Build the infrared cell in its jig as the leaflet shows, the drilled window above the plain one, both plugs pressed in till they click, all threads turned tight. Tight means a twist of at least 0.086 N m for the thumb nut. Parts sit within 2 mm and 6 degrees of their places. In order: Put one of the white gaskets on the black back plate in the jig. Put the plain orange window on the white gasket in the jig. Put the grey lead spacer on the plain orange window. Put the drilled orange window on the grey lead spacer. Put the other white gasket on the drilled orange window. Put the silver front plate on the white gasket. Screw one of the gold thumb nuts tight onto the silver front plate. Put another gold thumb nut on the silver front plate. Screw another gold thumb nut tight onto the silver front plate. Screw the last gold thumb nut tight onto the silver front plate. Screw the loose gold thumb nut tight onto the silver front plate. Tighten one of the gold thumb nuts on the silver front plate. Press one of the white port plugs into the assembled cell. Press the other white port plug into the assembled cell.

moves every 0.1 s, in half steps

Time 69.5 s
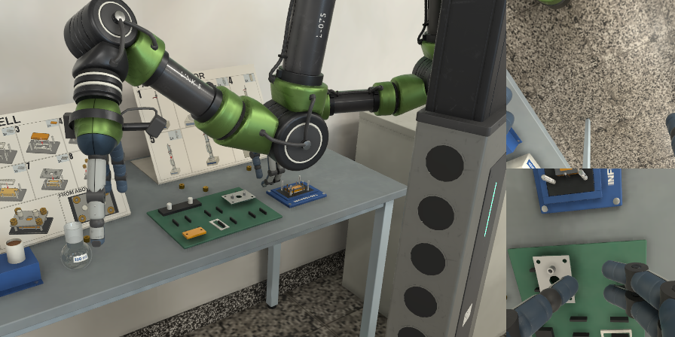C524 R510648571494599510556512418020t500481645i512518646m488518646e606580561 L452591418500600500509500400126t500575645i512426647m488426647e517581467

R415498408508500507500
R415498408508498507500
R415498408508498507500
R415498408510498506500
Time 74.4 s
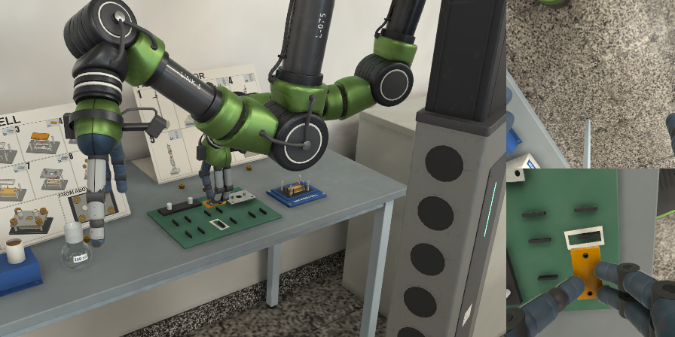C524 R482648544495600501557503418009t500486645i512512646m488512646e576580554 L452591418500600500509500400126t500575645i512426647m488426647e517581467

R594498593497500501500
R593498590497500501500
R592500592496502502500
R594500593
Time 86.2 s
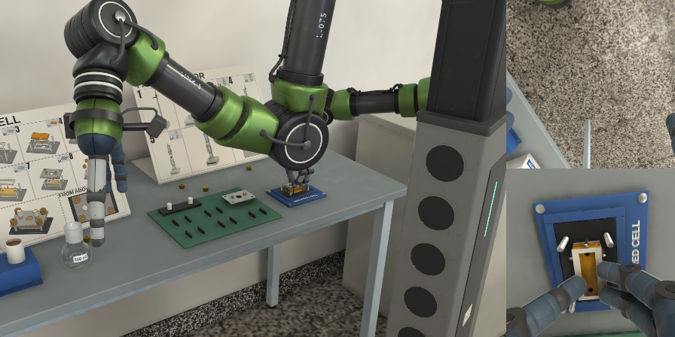C524 R531660593495600497557500418010t500487644i512514646m488514646e619577548 L452591418500600500509500400126t500575645i512426647m488426647e517581467

Rt500493501i500505500m500505500
Rm500504501
Ri500502500m500502500
hold
R502496501
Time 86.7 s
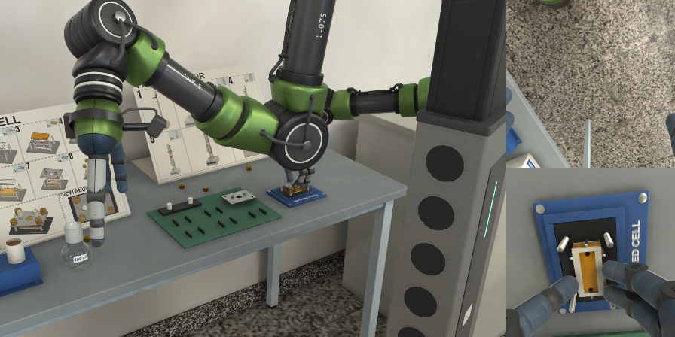C524 R531660593495600497557500418020t500481645i512518646m488518647e619577548 L452591418500600500509500400126t500575645i512426647m488426647e517581467

R503484502501500498500
R505468503
R512456507504500493500
R516452512505500491500
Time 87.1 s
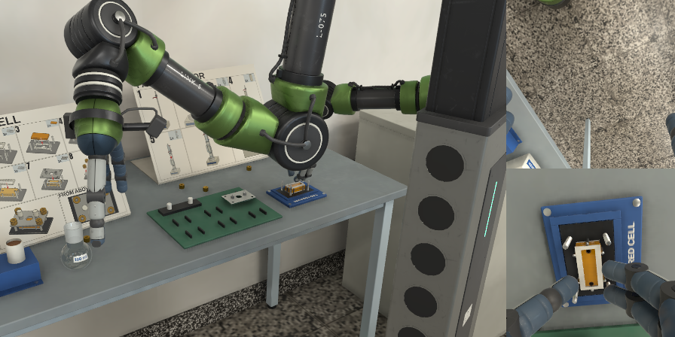C524 R532655594497600498557500418020t500481645i512518647m488518646e620576547 L452591418500600500509500400126t500575645i512426647m488426647e517581467

R514466511505500491500
R509482505
hold
hold
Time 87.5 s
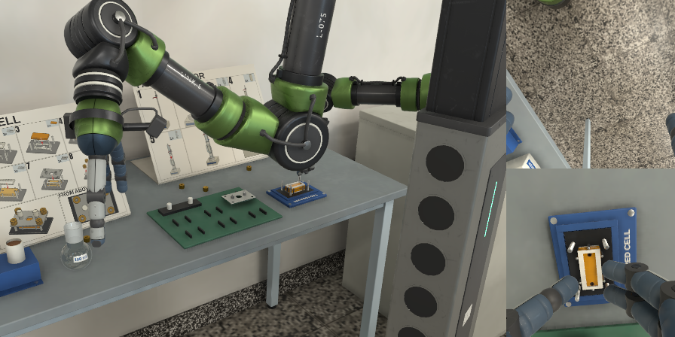C524 R534651595500600500557500418020t500481645i512518647m488518646e621576547 L452591418500600500509500400126t500575645i512426647m488426647e517581467

hold
R485486494t500491500i500509500m500509500
R463476485t500486500i500514500m500514500
R428474473
R400484461500502500500
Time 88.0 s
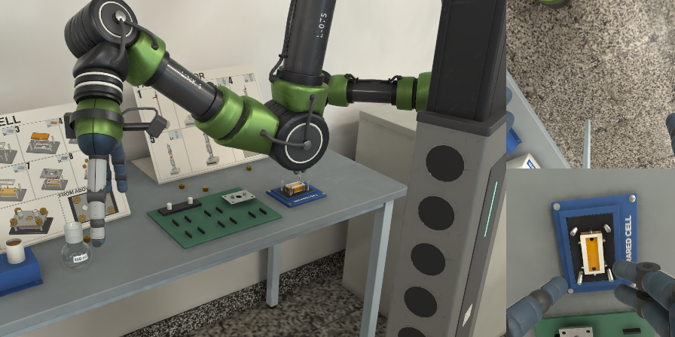C524 R530649594500600500557500418039t500471646i512527647m488527647e618577550 L452591418500600500509500400126t500575645i512426647m488426647e517581467

R382494453
R375500449499502502500
R376508450
R383518454501500503500
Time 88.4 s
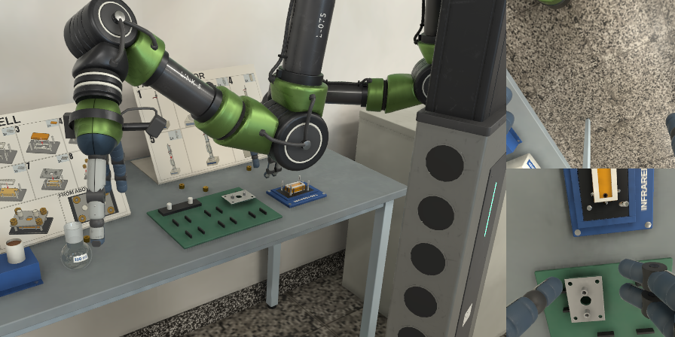C524 R507648585500600500556501417048t500467645i512532647m488532647e602581558 L452591418500600500509500400126t500575645i512426647m488426647e517581467

R410534463
R441542474
R473534486
hold
